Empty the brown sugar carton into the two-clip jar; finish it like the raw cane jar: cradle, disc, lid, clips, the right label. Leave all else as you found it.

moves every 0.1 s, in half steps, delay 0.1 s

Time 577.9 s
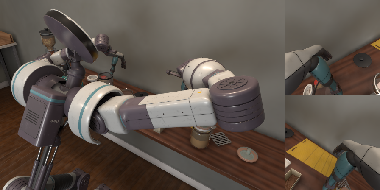C532 R563654497500600500554500584119t521486652i530630654m506630655e560571362 L458655588500600500446500416119t522514652i530370654m506370654e336642582

hold
B496500500
B486501500
B473502499
B460503499
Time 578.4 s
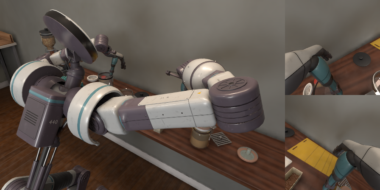C532 R561655493499600500554501584119t521486652i530630654m506630655e556571357 L455656585500600499446499416119t522514652i530370654m506370654e333642577

B449503499
B442503499
B439504499
B439504499
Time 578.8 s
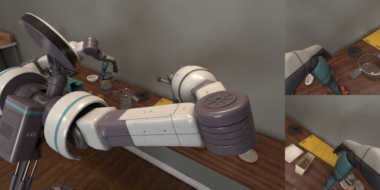C532 R546654472500600500554500584119t521486652i530630654m506630655e542571337 L441655564500600500446500416119t522514652i530370654m506370654e319642558

B443503499
B450503499
B460503499
B472502500
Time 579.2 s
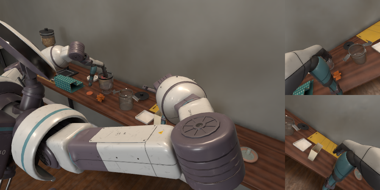C532 R532653452500600501554499584119t521486652i530630654m506630655e528571319 L427654545501600501446501416119t522514652i530370654m506370654e306642540

B485501500
hold
hold
hold
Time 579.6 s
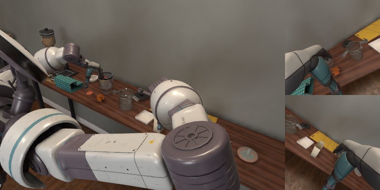C532 R531654450500600500554500584119t521486652i530630654m506630655e526571315 L426655543500600500446500416119t522514652i530370654m506370654e304642537

hold
hold
hold
hold
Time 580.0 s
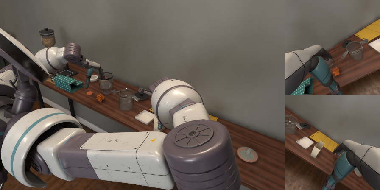C532 R530654450500600500554500584119t521486652i530630654m506630655e526571316 L426655543500600500446500416119t522514652i530370654m506370654e304642537

hold
hold
hold
hold
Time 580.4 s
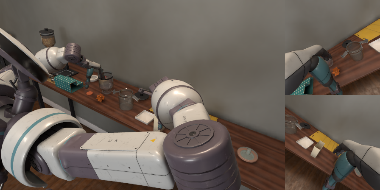C532 R531654450500600500554500584119t521486652i530630654m506630655e526571316 L426655543500600500446500416119t522514652i530370654m506370654e304642537

R503500500501500501500
R507500502503502503500
R511500500504504504500e506524489
R516500499505504506500e509538483
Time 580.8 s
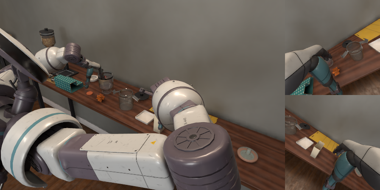C532 R532654450498600502555499583119t521486652i530630654m506630655e527574314 L426655543500600500446500416119t522514652i530370654m506370654e304642537

R518502499507504507500e510546482
R521502502510506510500e510552482
R521504505511506512500e512562481
R522506506511506512500e515572481
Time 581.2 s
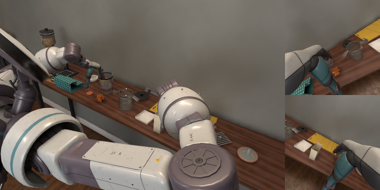C532 R536654451491599509559498581119t521486652i530630654m506630655e529586310 L426655543500600500446500416119t522514652i530370654m506370654e304642537

R522508509511506514500e516578485
R519510512512504516500e516584491
R516514517512504516500e517592498
R514514523514502517500e516590502
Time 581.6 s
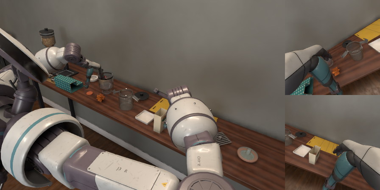C532 R539655454481597517561498579119t521486652i530630654m506630655e532599308 L426655543500600500446500416119t522514652i530370654m506370654e304642537

R509516527514502517500e514588506
R506516530512500516500
R502516534511498517500
R498516538511498517500e513586529
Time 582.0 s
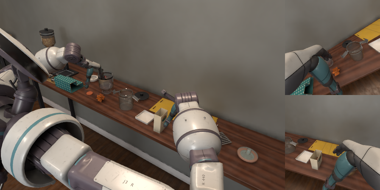C532 R541658460469591526562499579119t521486652i530630654m506630655e535619309 L426655543500600500446500416119t522514652i530370654m506370654e304642537

R493514539511498514500
R490510539511496514500
R488510539510496513500e508562534
R489508538508496512500e507550537
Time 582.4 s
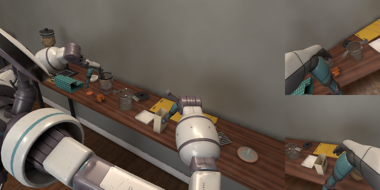C532 R538661470456584533560500580119t521486652i530630654m506630655e538640318 L426655543500600500446500416119t522514652i530370654m506370654e304642537

R488508534507496510500
R488506528505496509500
R490502521505496506500
R492500515503498503500
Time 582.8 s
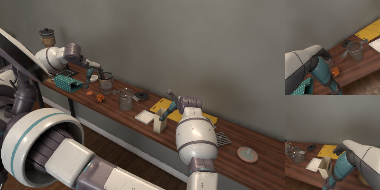C532 R535662476450579535557500582119t521486652i530630654m506630655e539648324 L426655543500600500446500416119t522514652i530370654m506370654e304642537

R497500508501500501500
hold
hold
R500504500
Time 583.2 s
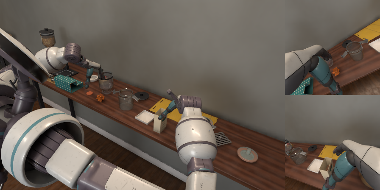C532 R535662477449579535557500582119t521486652i530630654m506630655e539650325 L426655543500600500446500416119t522514652i530370654m506370654e304642537

R505518509t500503501i500497501m500496500
R511536517500498500500t500505501i500495501m500495500
R515554524m500495500
R515564530500498500500t500504501i500495500m500495500
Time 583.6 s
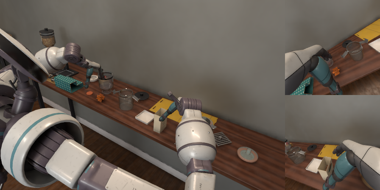C532 R537669481449579535556500583113t522491653i530624655m506626654e539655329 L426655543500600500446500416119t522514652i530370654m506370654e304642537

R503564530500498500500t500506500i500495500m500495500
R488562528i500496500m500495500e495534524
R477556525i500496500m500495500e495528518
R471550522t500504500i500496500m500495500
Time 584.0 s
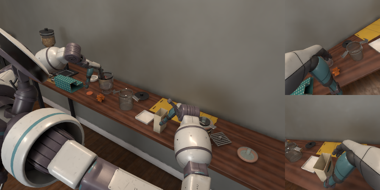C532 R536681486448579534555500583102t522497653i530619655m506620654e538662333 L426655543500600500446500416119t522514652i530370654m506370654e304642537

R473540518t500505500i500496500m500495500
R478530512t500505500i500496500m500495500
R487518507t500505500i500496500m500495500
R493510504t500505500i500496500m500495500
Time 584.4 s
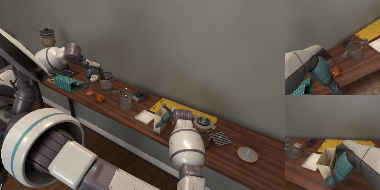C532 R531689490449579534555500583089t522503653i530613655m506613654e536668336 L426655543500600500446500416119t522514652i530370654m506370654e304642537

Rt500505500i500496500m500495500
Rt500505500i500496500m500495500
Rt500504500i500496500m500495500
Rt500504500i500496500m500495500
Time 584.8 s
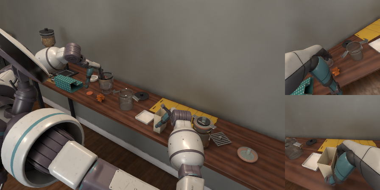C532 R530690490449579534555500583079t522508653i530609655m506607654e536668336 L426655543500600500446500416119t522514652i530370654m506370654e304642537

Rt500504500i500496500m500495500
Rt500499500i500496500m500501500
Ri500496500m500501500
Rt500504500i500499500m500499500
Rt500510500i500498500m500496500
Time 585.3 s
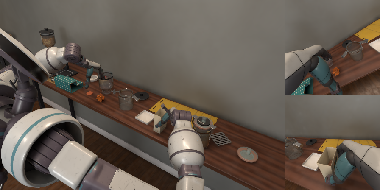C532 R530690490449579534555500583076t522508653i530604655m506605655e536668336 L426655543500600500446500416119t522514652i530370654m506370654e304642537

Rt500514500i500495500m500495500
Rt500511500
Rt500511500i500493500m500495499
R500498500 L500498503
R500486500 L495494518500498500500
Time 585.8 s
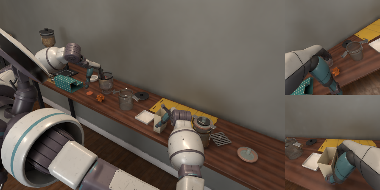C532 R531690490449579534555500583073t521511653i530604655m506604655e536668336 L426655543500600500446500416119t522514652i530370654m506370654e304642537

R500468500 L489488538500494500500
R499438501500500497500 L480490563500488500500
R497416508499502493500 L474494583500486500500
R488410531500506486500 L470498597500484500500
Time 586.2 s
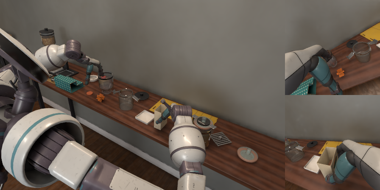C532 R531678491451580534556499583073t521511653i530604655m506604654e538665338 L422653556500600500452500412119t522514652i530370654m506370654e301641536

R477420557502508482500 L469502601501484499500e483490494
R468438580502508476500 L470504602501484499500e485490495
R462450591501510472500 L470502602503482500500e493494498
R461456595502510470500 L469502601503482500500e500496500
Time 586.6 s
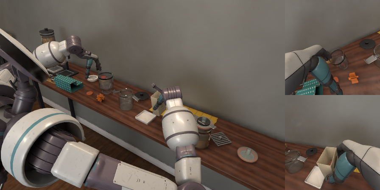C532 R526665504465586538560490580073t521511653i530604655m506604654e540667353 L416653575500600499462499407119t522514652i530370654m506370654e299640536

R461456595504510469500 L470502600501484499500e500498500
R461458595502512470500 L470502600501484499500e504500502
R461458595504512472500t502511500 L470506600503484500500e513498505
R461464595504510469500 L470516600503482500500e513500505
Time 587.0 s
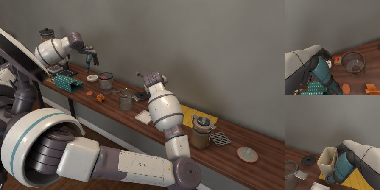C532 R518655527490590541563473573073t521511653i530604655m506604654e538668388 L409653600500600499475499403119t522514652i530370654m506370654e300639536

R459476594504510469500 L473526597503484500500e517502506
R461502581502510468500 L473538591503486500500
R463522563501508466500 L475550587503486500500
R466528534500504465500 L477562580503486500500
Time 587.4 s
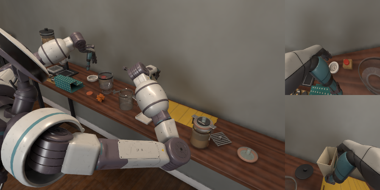C532 R511654544514589542559458569073t522511654i530604655m506604654e532668409 L403661620500600499487499401119t522514652i530370654m506370654e304640537

R469520510500500462500 L481570573503486500500
R470514501500498462500e497498511 L480574569503488500500
R470516501498500463500e497496511 L481574567503488500500e520518503
R472516499498500466500t499511500e495498513 L483572563503490500500
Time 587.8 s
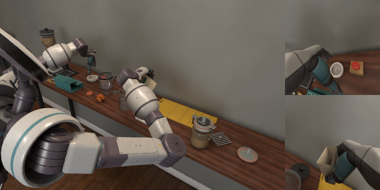C532 R506657546536583542547445569073t523511654i530604655m506604654e531668412 L399675634500600499495499400119t522514652i530370654m506370654e308644538

R474514502498500469500e494500511 L486564555503492500500
R482510501499500476500 L489548538503494500500
R489506500499500484500 L495530524503496500500
R493504498499500490500 L497516511
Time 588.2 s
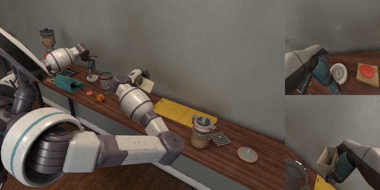C532 R502659546553574541535437569073t522511654i530604655m506604654e529668415 L396688645500600499501499400119t522514652i530370654m506370654e313648538

L500508506503498500500
hold
hold
hold
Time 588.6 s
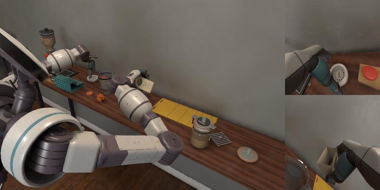C532 R501659546555573541533436569073t522511654i530604655m506604654e529668416 L396689646500600500502500400119t522514652i530370654m506370654e314648538

hold
hold
hold
R494500500500500492500
